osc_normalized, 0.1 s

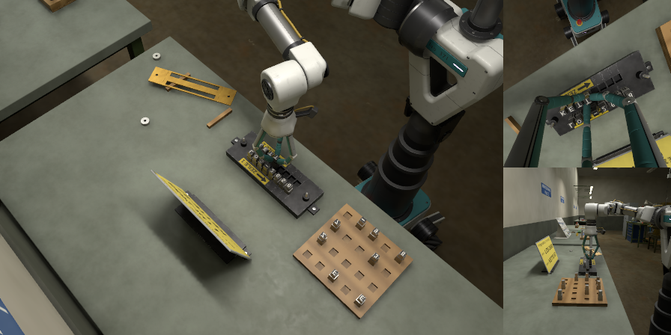R 455 -125 56, 0 0 -100, 77 64 0, 12, tips 0 -12 199, 10 6 199, -11 6 199. Base. Camera 878 383 1090, -29 -43 -85, -83 56 0

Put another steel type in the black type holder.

[0.000, 0.000, 0.000, 0.000, 0.000, 0.000, 1.00, 0.000, 0.000, 0.000, 0.000, 0.000, 0.000, 0.000, 0.000, 0.000, 0.000, 0.000, 0.000]
